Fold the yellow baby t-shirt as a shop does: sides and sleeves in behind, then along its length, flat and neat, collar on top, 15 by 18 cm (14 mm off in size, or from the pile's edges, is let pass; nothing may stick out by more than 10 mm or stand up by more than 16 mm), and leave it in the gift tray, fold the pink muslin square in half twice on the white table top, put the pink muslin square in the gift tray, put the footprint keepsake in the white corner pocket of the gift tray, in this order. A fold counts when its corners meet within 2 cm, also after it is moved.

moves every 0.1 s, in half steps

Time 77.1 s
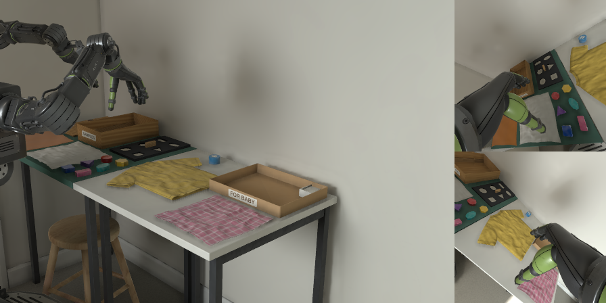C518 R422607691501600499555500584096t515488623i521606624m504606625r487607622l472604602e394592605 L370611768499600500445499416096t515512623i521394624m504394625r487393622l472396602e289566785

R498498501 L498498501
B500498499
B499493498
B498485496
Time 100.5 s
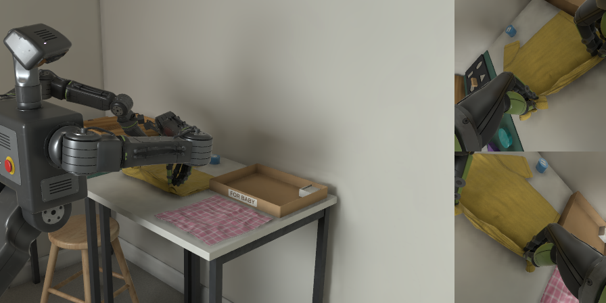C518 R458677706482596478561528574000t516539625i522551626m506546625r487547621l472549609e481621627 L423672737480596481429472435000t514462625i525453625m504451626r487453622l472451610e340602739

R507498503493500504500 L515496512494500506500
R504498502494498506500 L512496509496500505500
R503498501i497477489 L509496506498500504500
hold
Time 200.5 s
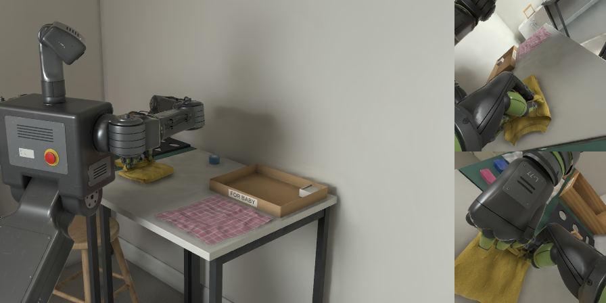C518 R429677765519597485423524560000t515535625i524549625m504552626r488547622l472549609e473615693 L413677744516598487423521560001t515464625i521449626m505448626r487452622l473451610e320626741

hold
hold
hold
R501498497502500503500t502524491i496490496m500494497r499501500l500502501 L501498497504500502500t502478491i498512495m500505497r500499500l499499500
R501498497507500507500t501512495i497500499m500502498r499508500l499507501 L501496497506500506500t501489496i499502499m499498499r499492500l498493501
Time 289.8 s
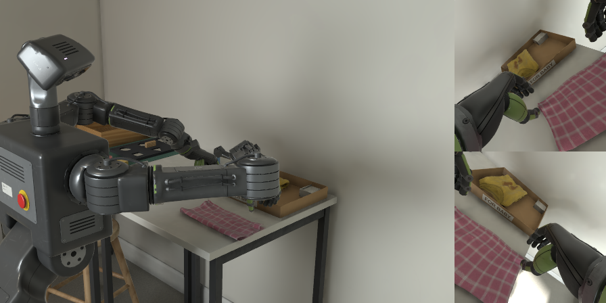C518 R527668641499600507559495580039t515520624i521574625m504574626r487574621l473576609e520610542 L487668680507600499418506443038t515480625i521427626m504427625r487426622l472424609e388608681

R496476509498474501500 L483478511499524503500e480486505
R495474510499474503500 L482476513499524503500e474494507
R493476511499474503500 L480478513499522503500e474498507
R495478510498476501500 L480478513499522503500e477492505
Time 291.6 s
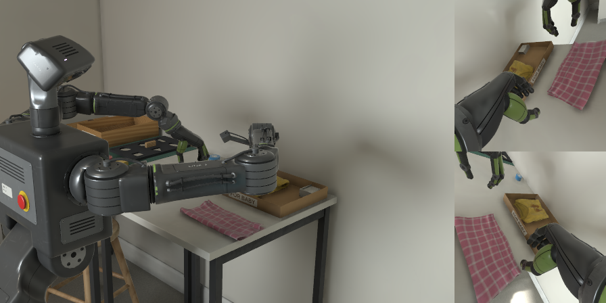C518 R524658647493600501517500599039t515520624i521574625m504574626r487574621l473576609e519609547 L475657687502600497402501482038t515480625i521427626m504427625r487426622l472424609e374605684

hold
hold
R499504491498500501500 L505504492499500503500
R499510484497498502500 L509512485498502504500
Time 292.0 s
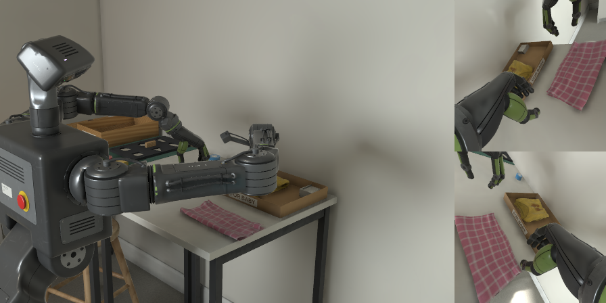C518 R524659646493600501517501599039t515520624i521574625m504574626r487574621l473576609e519609547 L476658686500600496402500482038t515480625i521427626m504427625r487426622l472424609e375605684

R501518478496498500500 L512518478498502504500
R501520476496498500500 L514520477498502504500
R500522474497498502500e503504486 L516522476496502505500
R499524472495498503500 L515526474496502505500
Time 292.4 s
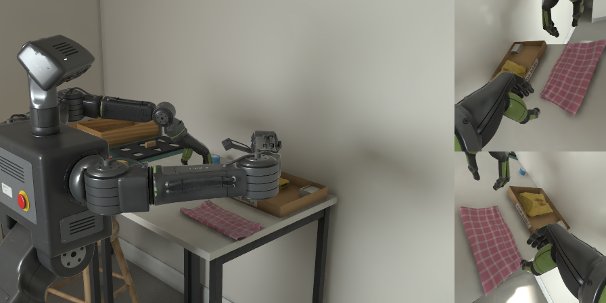C518 R524663641492600497515504599039t515520624i521574625m504574626r487574621l473576609e520610543 L479663681497600493401496484038t515480625i521427626m504427625r487426622l472424609e380607684

R501526471494498501500 L516528476496502505500
R499528472492498503500 L516530476497502507500
R500526477492498503500 L514526477497502507500
R501526478492498503500 L512528481495502508500
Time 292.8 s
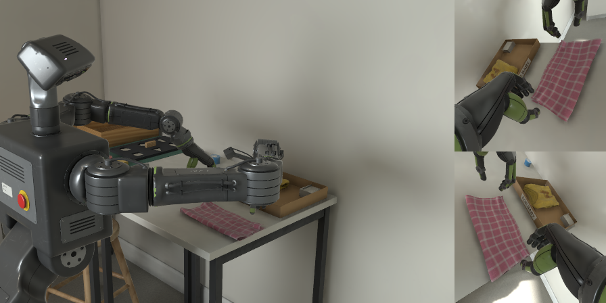C518 R524669636490599492514509599039t515520624i521574625m504574626r487574621l473576609e520612541 L482669677492599491401491485038t515480625i521427626m504427625r487426622l472424609e386609682

R499526484493498504500 L509526488494502506500
R499526491495496503500 L506524491496502505500
R498522497496498500500 L501524494498502504500
R496522498 L499522498
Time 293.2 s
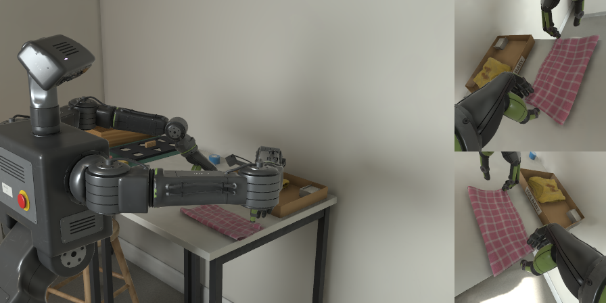C518 R525676634488598487512514598039t515520624i521574625m504574626r487574621l473576609e520615541 L484676675488598488402486488038t515480625i521427626m504427625r487426622l472424609e390613681

R497520499500500500500 L497520499
R499518498 L497520499e506506499
R500516500e499506506 L499518498
R499516498e499504506 L499514498
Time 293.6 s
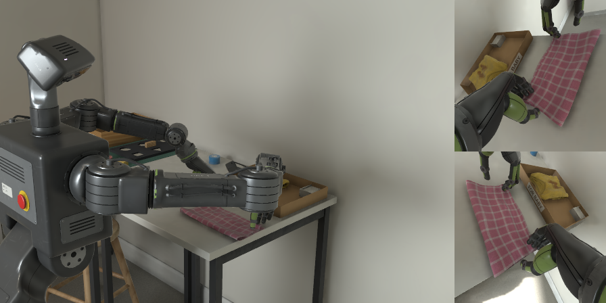C518 R525680633488598488512514598039t515520624i521574625m504574626r487574621l473576609e520617541 L484680675488599488402486488038t515480625i521427626m504427625r487426622l472424609e391614681

R497512499e500502507 L498510501
R497512499 L498512501
R497504499 L497508499
R497502499 L497502499
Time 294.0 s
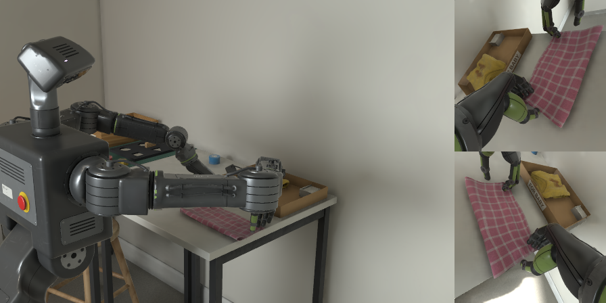C518 R525683633488599488511514598039t515520624i521574625m504574626r487574621l473576609e520618542 L484683675488599488402486488038t515480625i521427626m504427625r487426622l472424609e391616681

L497502499
hold
hold
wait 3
R497498502
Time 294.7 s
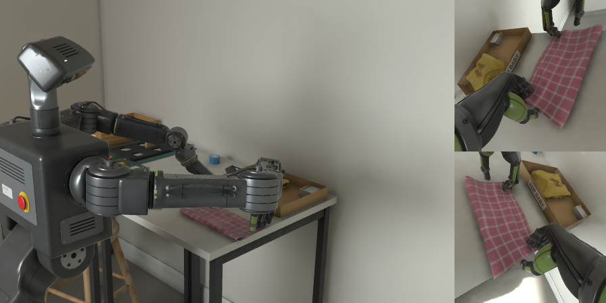C518 R525683633488598488511514598039t515520624i521574625m504574626r487574621l473576609e520618542 L483683675488599488402486488038t515480625i521427626m504427625r487426622l472424609e391616681

hold
R497498499
hold
hold
R497490499 L499492498
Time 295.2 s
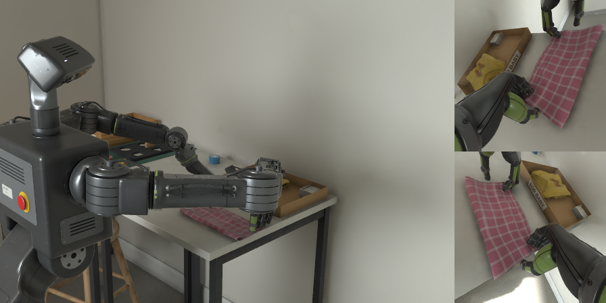C518 R524683634488598487511514598039t515520624i521574625m504574626r487574621l473576609e520618542 L483683675488599488402486488038t515480625i521427626m504427625r487426622l472424609e391616681

R497484499 L497486499
R499480498 L497480499
R499480498 L497480499
R497478499 L499480498
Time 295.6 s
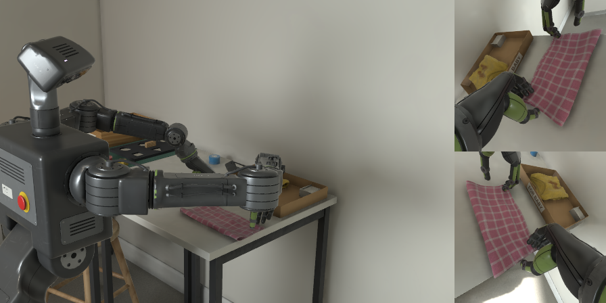C518 R524679634488599488512514598039t515520624i521574625m504574626r487574621l473576609e520617542 L483680675488599488402486487038t515480625i521427626m504427625r487426622l472424609e390615681

R497476499 L499480498
R499478498 L499480498
R500478500500498500500 L497480499
R497478502502490499500 L497480499501510497500
